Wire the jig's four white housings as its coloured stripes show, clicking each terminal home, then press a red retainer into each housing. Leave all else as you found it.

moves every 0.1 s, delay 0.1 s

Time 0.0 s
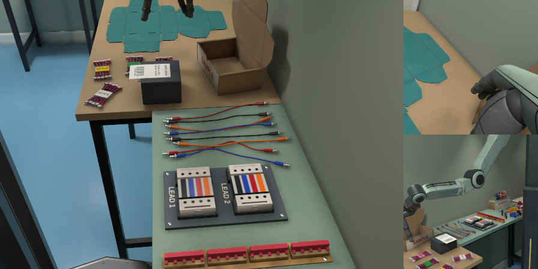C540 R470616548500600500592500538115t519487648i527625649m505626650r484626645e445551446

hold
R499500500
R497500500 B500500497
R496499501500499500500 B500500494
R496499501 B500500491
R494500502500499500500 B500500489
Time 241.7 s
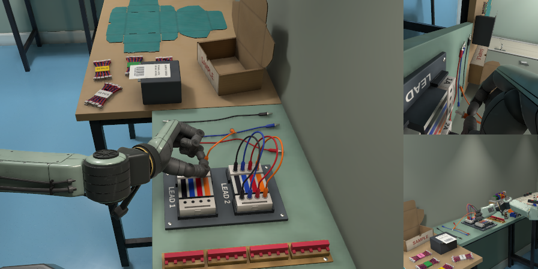C540 R503636399588542521480494598000t523542629i526563631m509554577r487551568e376602369

R500503500503500490500
R500504500502501494500
R500505500
R500505500
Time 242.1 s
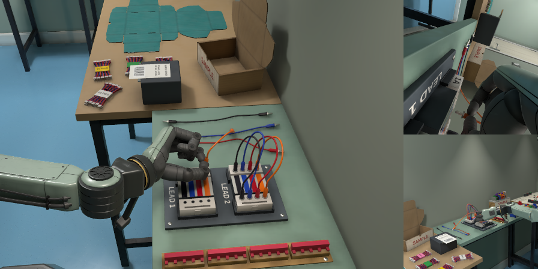C540 R503636399592533521480493598000t523542629i526563631m509554577r487551568e374602370

R500505500
R499504500
R498504499
R498503499t501504499i500496497
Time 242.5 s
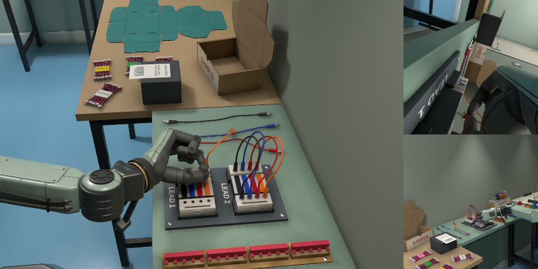C540 R503638399592533521480493598000t522542629i526563631m509554577r487551568e374602370

Rt502505498i501495496
Rt502506498i501494496
Rt502507497m500500499
Rt502510496i501491494m500499500
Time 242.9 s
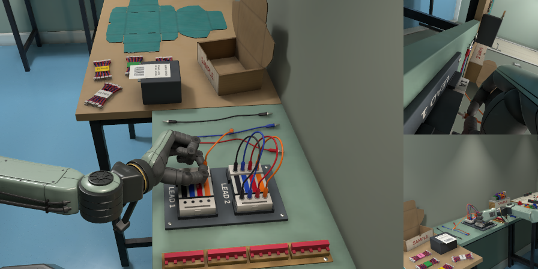C540 R502639399592533521480493598000t522542629i525563630m509554576r487551568e374602370

R499503501t503516492i503485490m500499501r500500501
R499506501t504520489i504482487m500500501
R499509500
R500510501t504520489i504481487m500500499r500500499
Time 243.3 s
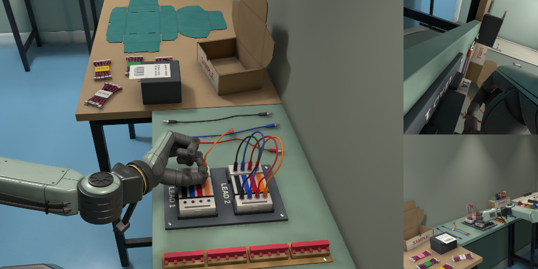C540 R502640399592532521480493598000t522543628i525563631m509554577r487551568e374602370

R499512501
R499514501i504481486m500500499
R499514501
R499515501
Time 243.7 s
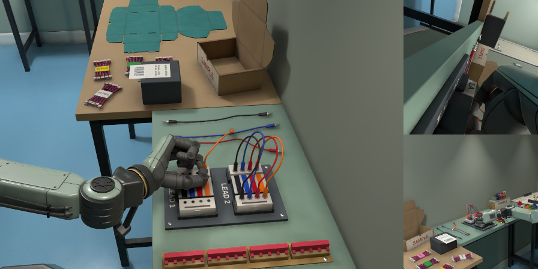C540 R503642399592532521480493598000t520544628i525564631m509554576r487551567e375602370

R499518501
R499519501
R499515501
R499511501
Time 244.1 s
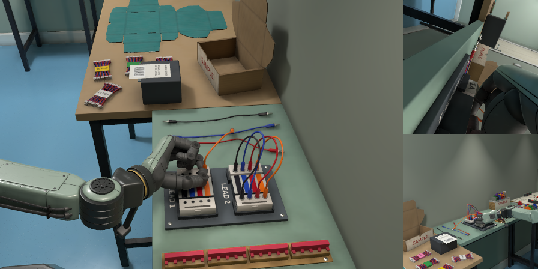C540 R503642399593531521480493598000t520544628i525564631m509554576r487551567e376602370

R499507501
R499505501
R499504501
hold
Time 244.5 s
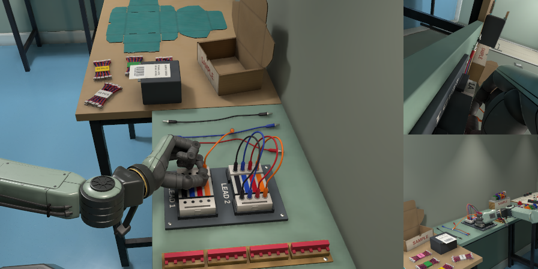C540 R503642399592533521480493598000t521544628i525564631m509554576r487551567e375602370

hold
R499503501t502510495i502490494
R499502501t499500500i500499500
Rt500499500i500501500
R499502500
R494497499500501501500t501499500i500502500
R488492499500502504500t500498500
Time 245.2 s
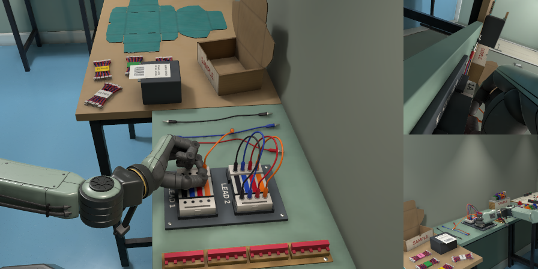C540 R502642399592533521480493598000t520543628i525565631m509554576r487551567e375602370

R484484499500502509500t500495500i499505500m500500501r500500501
R484480500501504514500t501493500i499509499m500499506r500498506
R492485504503508515500t501495500m500498509
R501493509503511513500t501499500m499498509r500499506
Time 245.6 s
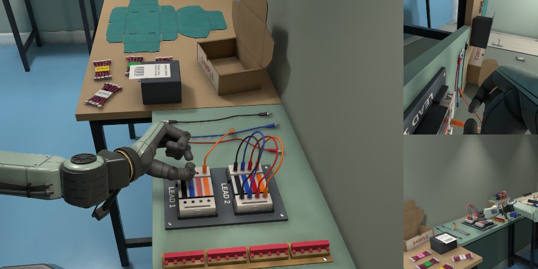C540 R495635399586550515490488599007t521537628i524573630m509553581r487550572e367602371

R506498512504513512500m499500507r500499506
R507500513505514512500m499501505r500499506
R508501514505515511500i499500500m500501503
R509501515505515510500
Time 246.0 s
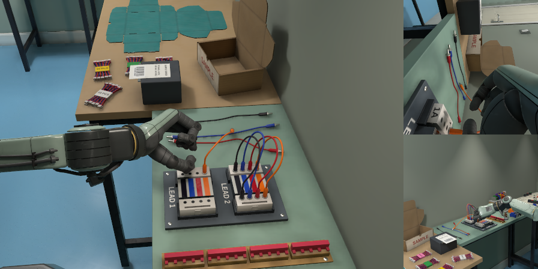C540 R498635404577564500514483597007t522537628i524575630m508553589r487548579e367602369

R510501515506514509500r500500501
R509501516506513509500
R508502517506513509500
R509501517506513508500
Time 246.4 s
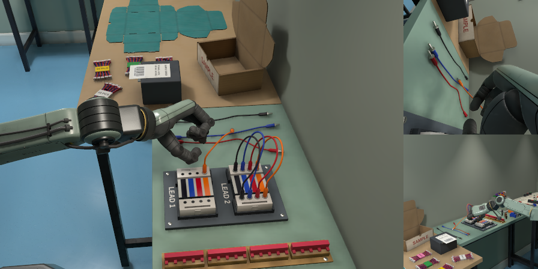C540 R501636410567574492534479591007t522537628i524575630m508553589r487548580e371602368

R509502517505513508500
R509501519505513508500
R508502520505514509500
R509501521505515509500
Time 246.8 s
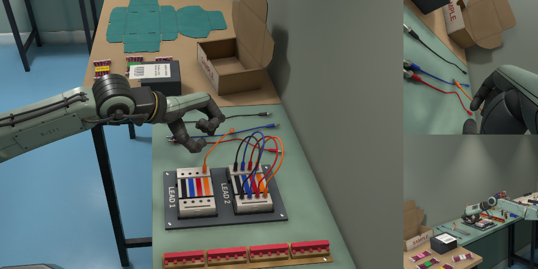C540 R505637418555582485555478580007t522537628i524575630m508553589r487548580e378602369

R510501522505515509500
R511500521505516509500
R511500518505517508500
R511499516505517507500
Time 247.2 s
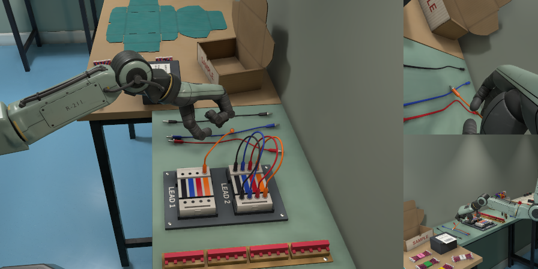C540 R509638428536591480578482560007t522537628i524575630m508553589r487548580e392601377

R510499514505516507500
R510498512504516507500
R511498511504517506500
R511498510505517506500
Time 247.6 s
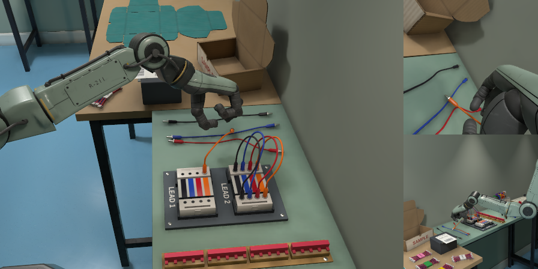C540 R513638433521595479592488536007t522537628i524575630m508553589r487548580e402598385

R510500509505517506500
R510502508504517505500
R509504506504517505500
R507508504505516505500
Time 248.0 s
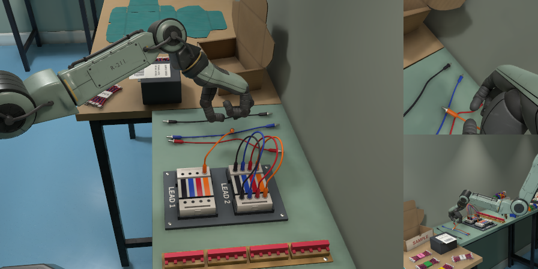C540 R517639436509598481599494513007t522537628i524575630m508553589r487548580e410595391

R505511503504514505500
R503510501502510503500
R502507500501506502500
R500504500
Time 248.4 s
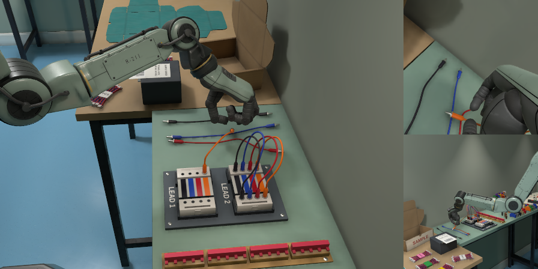C540 R518643438499599485600500493007t522537628i524575630m508553589r487548580e417591396

hold
hold
R501504504501499499500
R502509507
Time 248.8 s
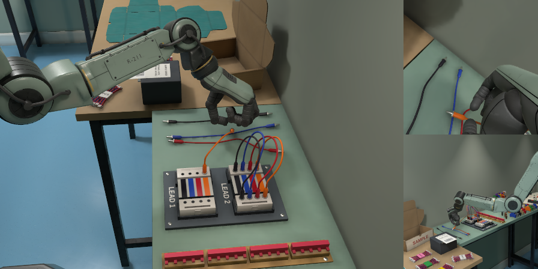C540 R518644438499599486600500493007t522537628i524575630m508553589r487548580e417591396

R502511508500499500500
R502510508500498500500
R501509503
R500508497
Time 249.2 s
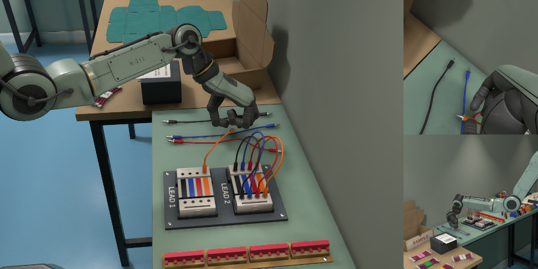C540 R519649441499599486600500495007t522537628i524575630m508553589r487548580e418590397

R500505495
R500503497
R500502499
hold
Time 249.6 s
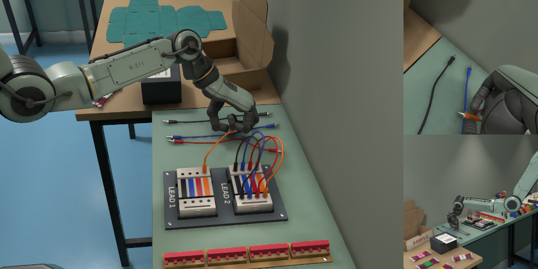C540 R519651440500599486600500495007t522537628i524575630m508553589r487548580e418590396

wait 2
Rt500503500i500497500
Rt501504500i501495500
hold
Rt500503500i500495500
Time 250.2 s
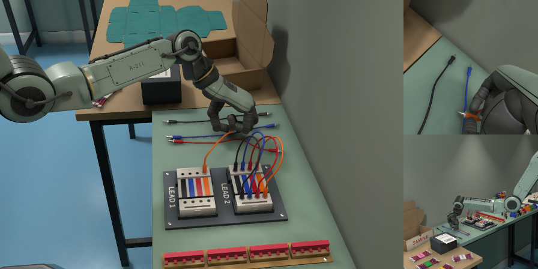C540 R519651440500599486600500495001t522541628i524571631m508553589r487548580e418590396

Ri500495500
Rt500502500i501495500
Rt500503501i501495500
Rt500504501i500496500
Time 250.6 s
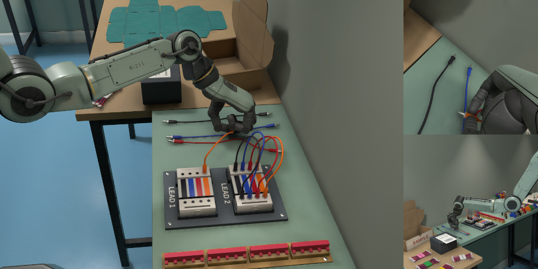C540 R519651440500599486600500495000t522543628i525566631m508553589r487548580e418590396

Rt500500499i500499499
Rt501502498i501497498m500500498r500500498
Rt501504497i501495497m500500496r500500496
hold
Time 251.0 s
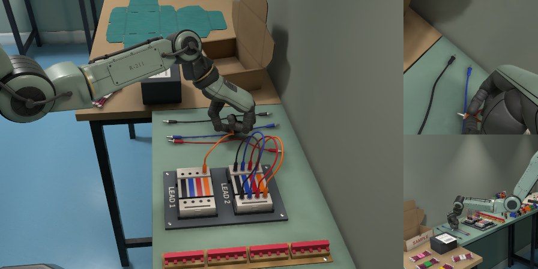C540 R519651440500599486600500495000t522543628i525565631m508553588r487549579e418590396

Rm500500496r500500496
Rm500500496r500500497
Rt501505498i501495497m500500496r500500497
Rm500500496r500501497
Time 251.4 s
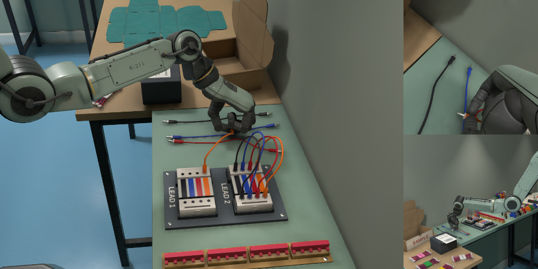C540 R519651440500599486600500495000t522543628i525564631m508553582r487549573e418590396

Rm500500496r500501497
Rr500501497
Rm500500497r500501497
hold
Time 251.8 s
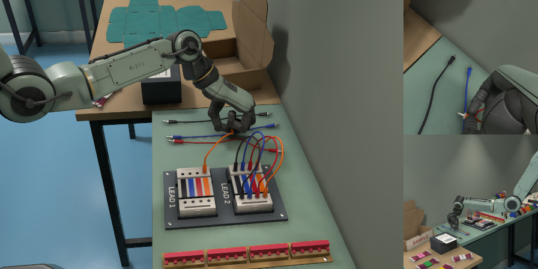C540 R519651440500599486600500495000t522543629i525564631m508553578r487550570e418590396

Rm500501498r500501498
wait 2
R500497500
R500494500
R500490500
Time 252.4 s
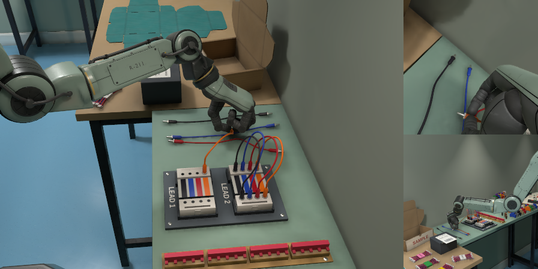C540 R519650440500599486600500495000t522543629i525564631m508554576r487551568e418590396

R500487500
R500486500
R500486500
R500490500
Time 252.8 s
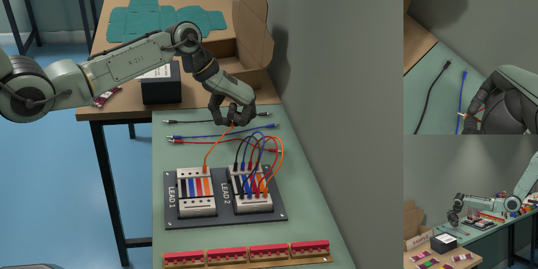C540 R519645440500599486600500495000t522543629i525564631m508554576r487551568e418590396

R500494500
R500497500
hold
hold
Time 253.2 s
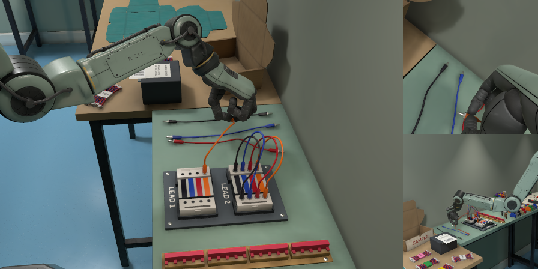C540 R519642440500599486600500495000t522543629i525564631m508554576r487551568e418590396

hold
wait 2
R500495500497497500500t500508497i501493496r500501500
R499489500493493499500t501509496i502492495
R499484501491490499500i502491495
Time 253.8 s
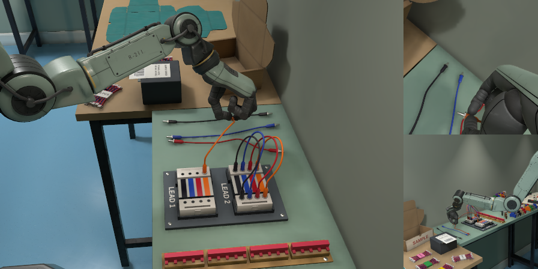C540 R519639440501598481600499501000t522544629i525565631m508554576r487552568e418590397

R498484500490488499500
R498483499489486498500t501509496
R498484497489486497500
R497485496490485497500
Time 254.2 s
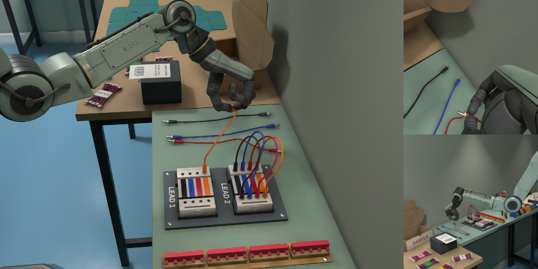C540 R519633439508594468598498519000t522544629i526564631m508554576r487552568e417590397

R496487495491485497500
R494489491491485497500
R491490487492484497500
R487493482493484497500
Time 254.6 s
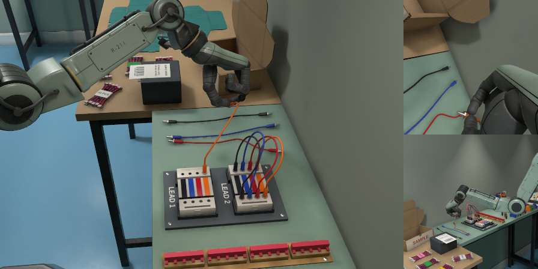C540 R517627435522588459591497542000t522544629i526564631m508554576r487552568e412593394

R482494477493484496500
R477497471493484497500
R474500466493485497500
R472502463494485497500
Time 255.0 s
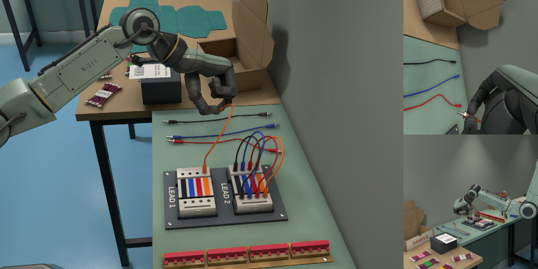C540 R509624424537582457577498563000t522544629i526564631m508554576r487552568e400599384

R472503461494485497500
R475504460494485497500
R480506461494485496500
R487507464493485496500
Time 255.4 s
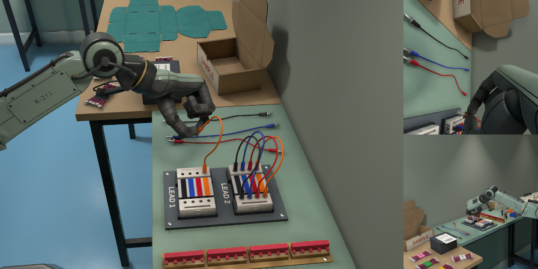C540 R498625407552576461560501580000t522544629i526564631m508554576r487552568e380602370

R493508467492485496500
R499508469492486495500
R503509472493487495500
R506511474493487495500
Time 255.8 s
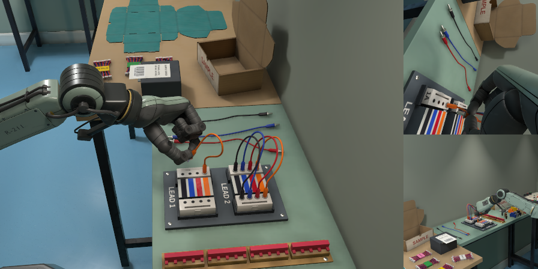C540 R496629391567567467538507592000t522544629i526564631m508554576r487552568e367602368

R509511475493488493500
R510511477494488492500
R511512481495489491500
R511511484496492491500
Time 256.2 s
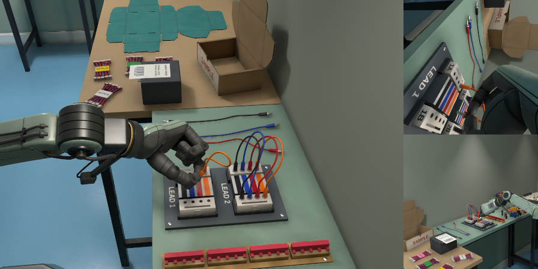C540 R501633382578557475523511597000t522544629i526564631m508554576r487552568e366602369

R508508489498495494500
R505504495499498496500
R502502499499499498500
hold
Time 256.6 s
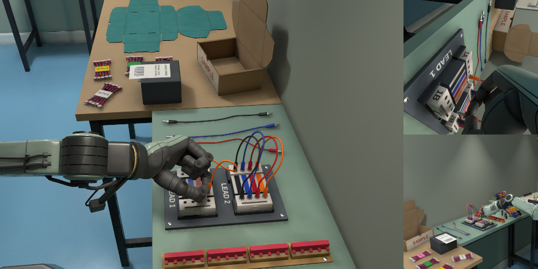C540 R504636379584550479518512598000t522544629i526564631m508554576r487552568e368602370

hold
hold
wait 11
R500501500503495498500
R500502499506489495500
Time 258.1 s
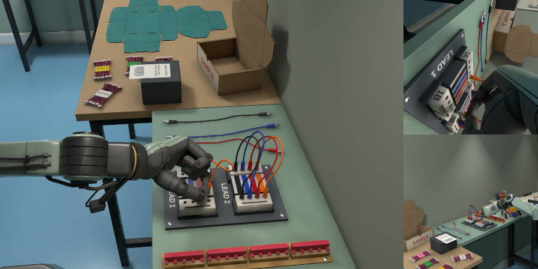C540 R504636379584549479518512598000t522544629i526564631m508554576r487552568e368602370

R500502498507487494500
R501502498507488494500
R502502498507488495500
R501502498507489496500
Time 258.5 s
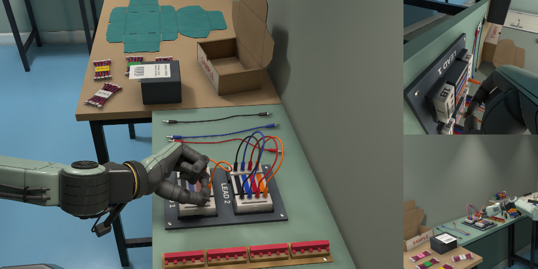C540 R504636379591542501499500600000t522544629i526564631m508554576r487552568e374602370

R501503499504494497500
R501505500501498499500
R500505500
R499504500
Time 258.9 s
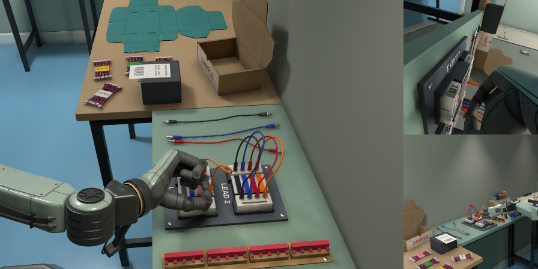C540 R505638379591539511490495599000t522544629i526564631m508554576r487552568e377602369

R498505500
R498504500
R498503500
hold
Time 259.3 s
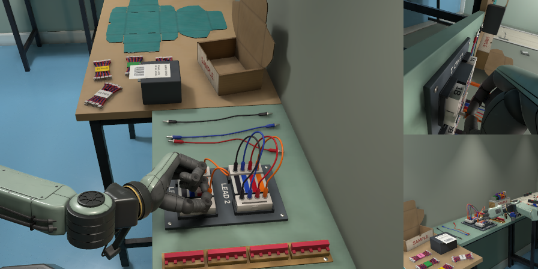C540 R504639379592539511490495599000t522544629i525565631m508554576r487552568e377602370

hold
R499504500t503511494i502489493
R499506500t504517490i503483489m500500501
R499508500t504520488i503481486
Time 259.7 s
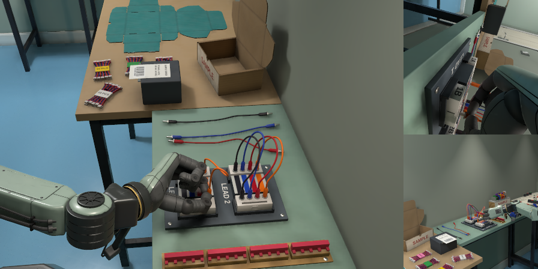C540 R504640379592539511490495599000t522544629i527565632m508554576r487552568e377602370

R499509499i502480486m500500499
R499511500m500500499
R499512500t505520488
R499512500t504520488
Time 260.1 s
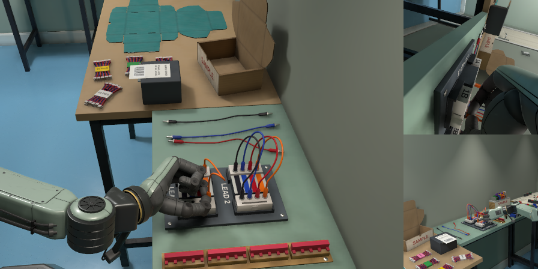C540 R504642379592538511490495599000t521545628i525565631m508554576r487552568e377602369

R499515501
R499518501
R499519501
R499515501
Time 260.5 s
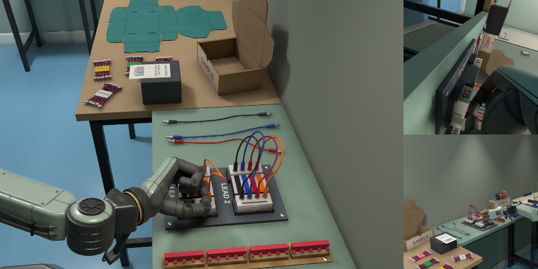C540 R504642379592537511490495599000t521545628i525565631m508554576r487552568e378602369

R499511501
R499507501
R499505501
R499504501
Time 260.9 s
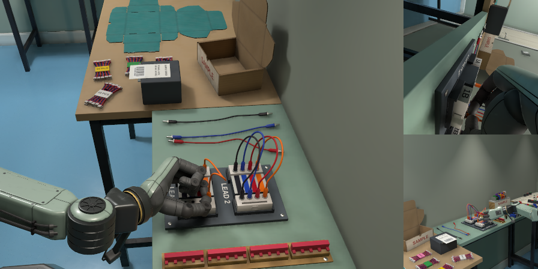C540 R504642379591539511490495599000t521545628i525565631m508554576r487552568e377602369

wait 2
R499503500t502511495i502489494
R499502500t500499500i500499500
Ri500501500
R498501500
R494497500501501502500t500499500i500502500
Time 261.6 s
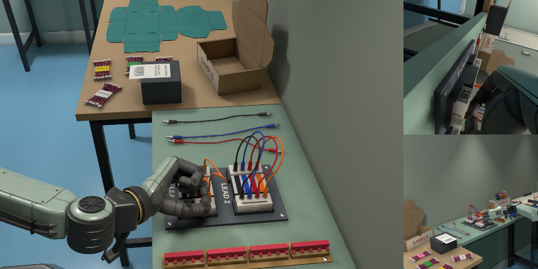C540 R504642379591539511490495599000t521544629i525566632m508554576r487552568e377602370

R489491499502502504500t500498500
R485483499502503509500t500495500i499505500m500500501r500500501
R484478500504504513500t501493500i499509499m500499506r500498505
R489477502505508514500t501495500i499507499m500498509r500497508
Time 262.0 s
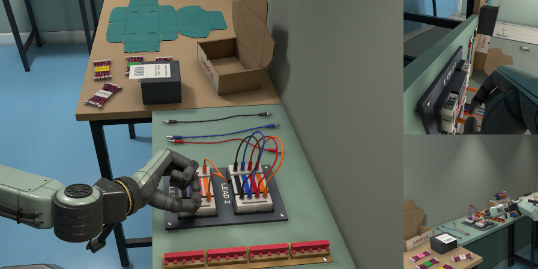C540 R498637378587548509495491599002t521540629i524569632m508554576r487552568e373602371

R494479504504511513500t501499500m500498509r500497508
R497480506504513511500m500500507r500499506
R498480507504514510500m500500503r500500504
R498481507505514510500m500500503
